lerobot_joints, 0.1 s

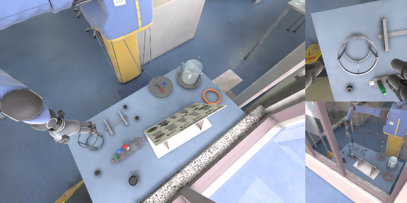R joints 123 73 -127 107 -82 6 44, 637 -597 204, 1 0 -100, 21 98 0, 121, tips 0 -72 177, 15 71 178, -15 71 178. Torso joints 789. Base. Camera 962 -373 922, -35 24 -90, 55 83 0
{"j1.pos": 123.1, "j2.pos": 73.1, "j3.pos": -127.1, "j4.pos": 107.4, "j5.pos": -82.1, "j6.pos": 6.5, "j7.pos": 44.0, "grip.pos": 80, "thumb_x.pos": 0.0, "thumb_y.pos": -72.5, "thumb_z.pos": 177.0, "index_x.pos": 15.2, "index_y.pos": 71.3, "index_z.pos": 178.4, "middle_x.pos": -15.2, "middle_y.pos": 71.1, "middle_z.pos": 178.4, "t1.pos": 789.2, "forward.pos": 0.0, "left.pos": 0.0, "turn_left.pos": 0.0}

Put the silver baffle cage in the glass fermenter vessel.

{"j1.pos": 122.3, "j2.pos": 73.0, "j3.pos": -127.1, "j4.pos": 107.3, "j5.pos": -81.4, "j6.pos": 6.2, "j7.pos": 43.5, "grip.pos": 80, "thumb_x.pos": 0.0, "thumb_y.pos": -72.6, "thumb_z.pos": 177.0, "index_x.pos": 15.2, "index_y.pos": 71.5, "index_z.pos": 178.4, "middle_x.pos": -15.2, "middle_y.pos": 71.3, "middle_z.pos": 178.4, "t1.pos": 789.1, "forward.pos": 0.0, "left.pos": 0.0, "turn_left.pos": 0.0}
